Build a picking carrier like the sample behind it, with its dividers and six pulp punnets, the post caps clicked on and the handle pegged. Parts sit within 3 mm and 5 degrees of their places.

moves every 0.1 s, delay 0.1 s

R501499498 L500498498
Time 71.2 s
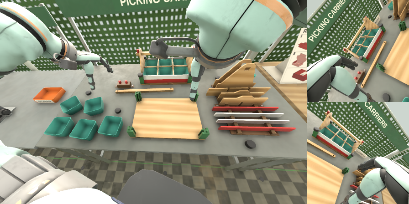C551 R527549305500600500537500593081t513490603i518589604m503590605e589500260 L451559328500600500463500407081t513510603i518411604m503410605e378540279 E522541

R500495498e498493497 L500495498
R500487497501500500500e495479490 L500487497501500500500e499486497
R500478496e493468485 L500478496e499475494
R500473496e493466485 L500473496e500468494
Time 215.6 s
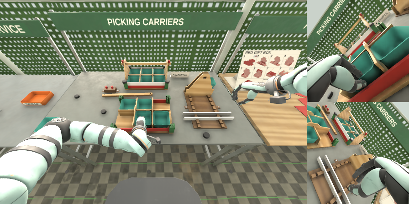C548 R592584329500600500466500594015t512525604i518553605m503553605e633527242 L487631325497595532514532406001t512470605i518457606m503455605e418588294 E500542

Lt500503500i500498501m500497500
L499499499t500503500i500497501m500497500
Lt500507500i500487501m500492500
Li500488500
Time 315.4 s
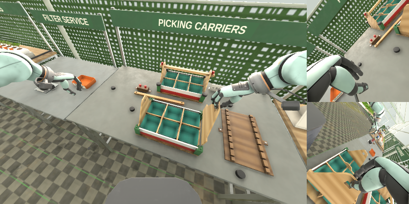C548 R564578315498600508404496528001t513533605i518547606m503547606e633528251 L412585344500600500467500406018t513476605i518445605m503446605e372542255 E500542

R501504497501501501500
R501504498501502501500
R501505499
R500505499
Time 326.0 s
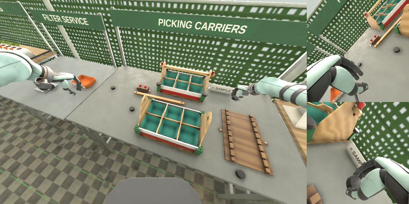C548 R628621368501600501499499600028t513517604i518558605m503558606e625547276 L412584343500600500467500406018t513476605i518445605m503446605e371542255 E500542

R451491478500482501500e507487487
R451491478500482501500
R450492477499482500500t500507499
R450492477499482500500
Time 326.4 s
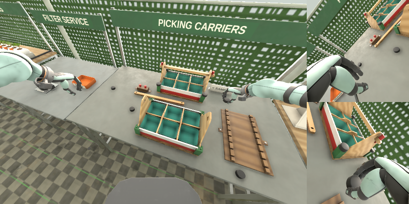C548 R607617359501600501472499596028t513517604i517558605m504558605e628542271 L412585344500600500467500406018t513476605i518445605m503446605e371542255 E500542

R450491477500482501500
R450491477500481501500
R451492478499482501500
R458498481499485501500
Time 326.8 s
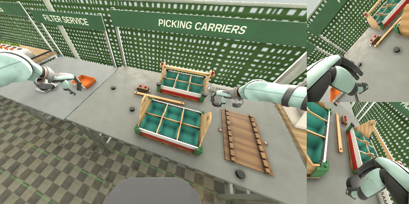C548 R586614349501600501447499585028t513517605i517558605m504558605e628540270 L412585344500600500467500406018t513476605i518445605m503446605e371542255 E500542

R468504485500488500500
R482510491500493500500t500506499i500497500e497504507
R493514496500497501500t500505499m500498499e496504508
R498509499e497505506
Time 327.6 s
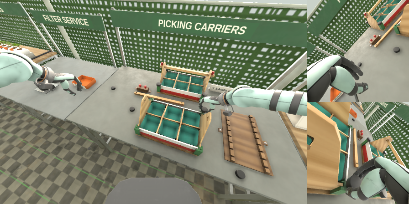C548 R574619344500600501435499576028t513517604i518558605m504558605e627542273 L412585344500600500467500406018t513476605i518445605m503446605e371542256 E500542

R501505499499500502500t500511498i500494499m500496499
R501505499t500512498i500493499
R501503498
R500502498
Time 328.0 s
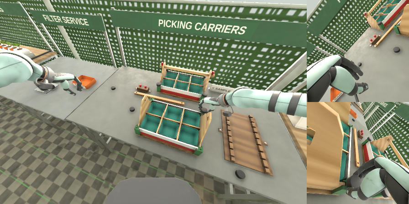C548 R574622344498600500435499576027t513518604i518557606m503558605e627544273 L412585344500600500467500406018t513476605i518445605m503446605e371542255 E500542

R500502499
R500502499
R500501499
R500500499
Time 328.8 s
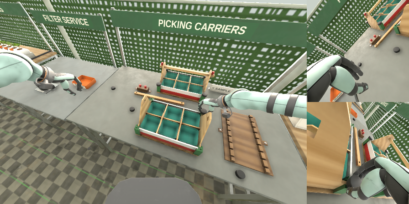C548 R574624344498600500435499576026t513519604i518557606m503558605e627544273 L412585344500600500467500406018t513476605i518445605m503446605e371542256 E500542

Rt500499500i500501500m500501500
Rt500499500i500502500m500502500
Rt500498500i500502500m500502500
Rt500498500i500502500m500503500
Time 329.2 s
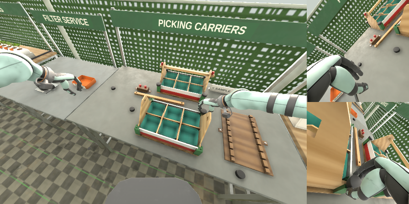C548 R574624344498600500435499576030t513517605i518559606m503560605e627544273 L412585344500600500467500406018t513476605i518445605m503446605e371542255 E500542

Rt500495500i500507500m500506500
Rt500495500i500507500m500506500
Rt500497500
hold
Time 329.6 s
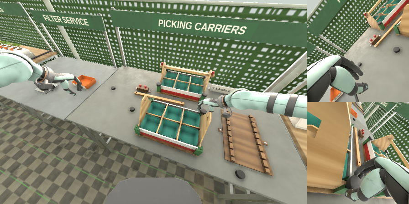C548 R574624344498600500435499576041t512512605i518566606m503565605e627544273 L412585344500600500467500406018t513476605i518445605m503446605e372542256 E500542

hold
hold
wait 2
R500498499i499500500
R500493499
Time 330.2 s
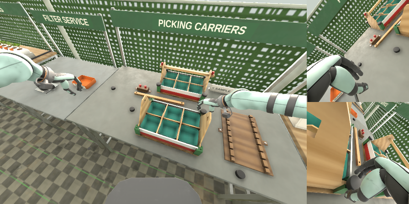C548 R574623344498600500435499576042t512512605i518567606m503567605e627544273 L412585344500600500467500406018t513476605i518445605m503446605e372542256 E500542

R501489498500500499500
R503489494500500498500
R507491490
R510495488
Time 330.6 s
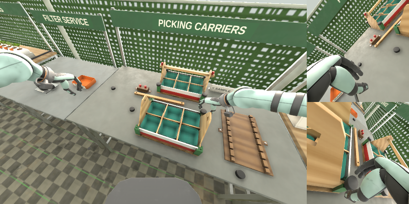C548 R576619341500600500435500576042t512512605i517567606m503567605e628542270 L412585344500600500467500406018t513476605i518445605m503446605e372542255 E500542

R510499487
R506503491
R502506496
R500508499
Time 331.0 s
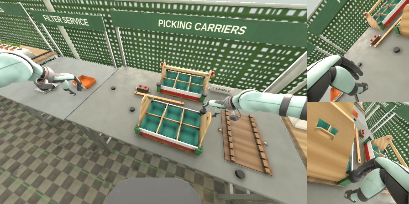C548 R579620338500600500435499576042t512512605i517566606m503566605e630541268 L412585344500600500467500406018t513476605i518445605m503446605e371543256 E500542

R500511499
R501513499
R502515499i501502500
Rm501503501
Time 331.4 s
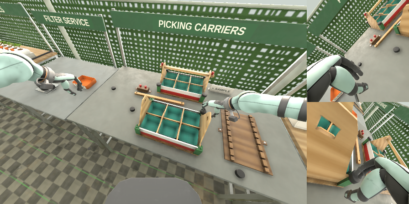C548 R579621340498600503435497576040t512512605i517565605m503564604e630543269 L412585344500600500467500406018t513476605i518445605m503446605e372543257 E500542

hold
R502509498i501503501m501504502
R502503498i501504502m500505503
R500498500
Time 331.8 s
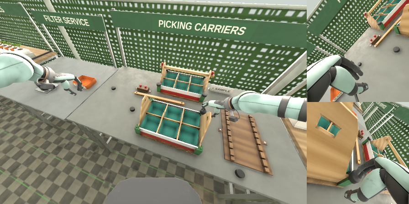C548 R579621339499600502435498576041t512512605i518566605m504565605e630542268 L412585344500600500467500406018t513476605i518445605m503446605e372543257 E500542

R498494502i501504501m500505502
R493494507
R490496511i500499500m500500499
R491501509m500498499
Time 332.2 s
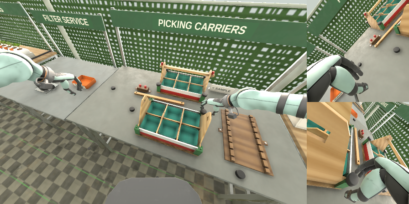C548 R576620342500600500435500576045t512512605i518569606m504570606e628542270 L412585344500600500467500406018t513476605i518445605m503446605e371542256 E500542

R494506505m500497499
R497509502
R500508500
R501504499
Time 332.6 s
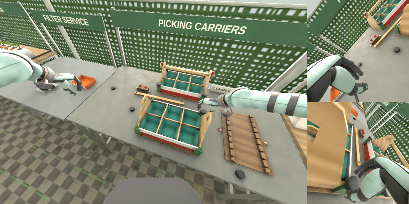C548 R574623344500600500435500576043t512512605i518567606m504567605e627545273 L412585344500600500467500406018t513476605i518445605m503446605e372542255 E500542

hold
R500499498
hold
Rt500503500i499496500m500497500
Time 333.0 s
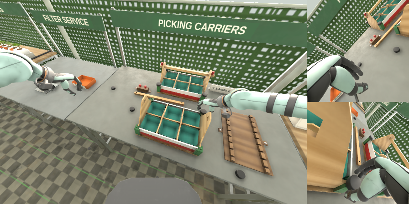C548 R574624343500600500435500576043t512512605i518567606m504567605e627545273 L412585344500600500467500406018t513476605i518445605m503446605e372542256 E500542

R500499499t500505500i499494500m500495500
Ri500493500m500495500
Rt500505500i500493499m500495500
Rt500504500i500492499m500495500
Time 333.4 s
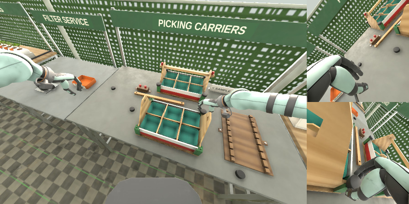C548 R574624343500600500435500576032t513516605i518560606m504561605e627545273 L412585344500600500467500406018t513476605i518445605m503446605e371542255 E500542

Rt500504500i500498500m500495500
Rt500504499i500496499m500499499
Rt501515496i499490497m500496498
Rt502524493i499484495m500493497
Rt502526491i499482494m500491497
Ri499481494m500490497
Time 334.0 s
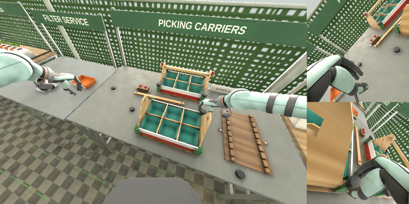C548 R574624343500600500435500576026t513520604i518558605m503560605e627545273 L412585344500600500467500406018t513476605i518445605m503446605e372542255 E500542

Rt502525492
hold
Rt502525491
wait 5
R500496499
R500495499
R500494499
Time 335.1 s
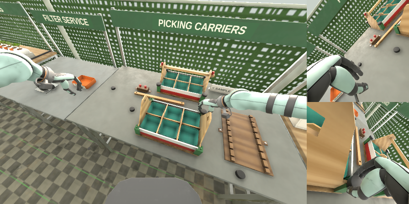C548 R574624343500600500435500576025t513520604i517557605m503559605e627545273 L412585344500600500467500406018t513476605i518445605m503446605e371542255 E500542

R501494499
R501495499
hold
hold
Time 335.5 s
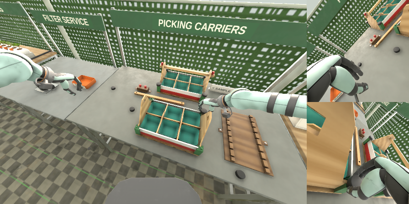C548 R574623343500600500435500576025t513520604i517557605m503559605e627545273 L412585344500600500467500406018t513476605i518445605m503446605e371542255 E500542

R500498499t501519494i500486496m501493498
Rt500507499i500495499m500497499
R500499498t500499500i500501500m500501500
Ri499501500m500501500
Rt500499500i499501500m500502500
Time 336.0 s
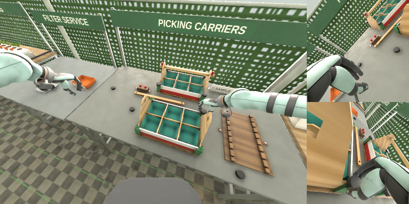C548 R574624343500600500435500576029t512518605i518559606m503560605e627545273 L412585344500600500467500406018t513476605i518445605m503446605e371542255 E500542

Rt500499500i500502500m500502500
R500499499t500495500i500505500m500505500
Rt500492500i500508500m500507500
Rt500494500m500505500
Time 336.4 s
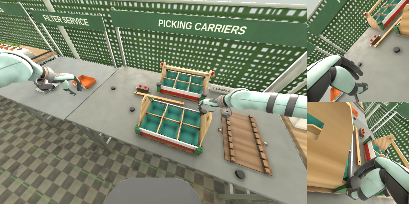C548 R574624344500600500435500576036t512515604i517563606m503564606e627545273 L412585344500600500467500406018t513476605i518445605m503446605e372543256 E500542

Rt500497500
Ri501501500
hold
R500497499 L501499499t500503500i500497500m500496500
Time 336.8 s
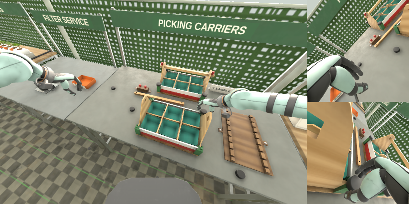C548 R574624343500600500435500576045t512510605i518568606m503568606e627545273 L412585344500600500467500406018t513476605i518445605m503446605e371542255 E500542

R500491499 L506502501500503500500t500509500i500491500m500491500
R500484499 L513507503500507500500t500513500i500486501m500486501
R501475498 L521513505500512500500t500511500
R503467496500502500500e503483492 L527518507500515500500i500494500
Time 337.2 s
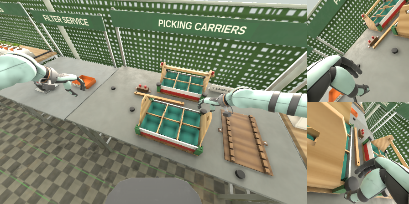C548 R575619343500600500435500576045t512510605i518568606m503568606e628542271 L416588345500600500460500409038t513485605i518435606m503435605e373547260 E500542

R510462490500506500500e506478481 L530519509501517500500
R518460483500510500500e509478471 L531519509501517500500
R522460478500513500500 L532519508500517500500
R523461477500514500500 L531519508500517500500
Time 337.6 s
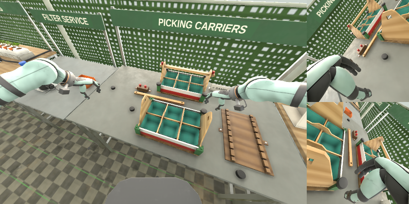C548 R580602338500600500444500583045t512510605i518568606m503568606e631531258 L429597349500600500437500422046t513490605i518432605m503431606e378557270 E500542

R523463478499513500500 L531520508501517500500
R521465481499512500500 L531520509501517500500
R515474486500509500500 L530520509500517500500
R510484491500506500500 L530520509500517500500
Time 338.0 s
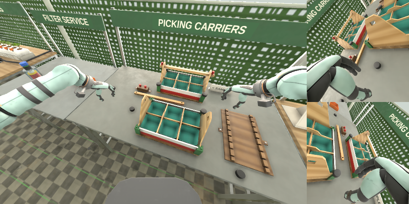C548 R590587330501600500461500592045t512510605i518568606m503568606e633527244 L443606354500600500419500441046t513490605i518432605m503431606e387567281 E500542

R504492495 L531520509501517499500
R501496498 L531519509501517499500
R500498499 L530519509501517500500
L529521508500516500500
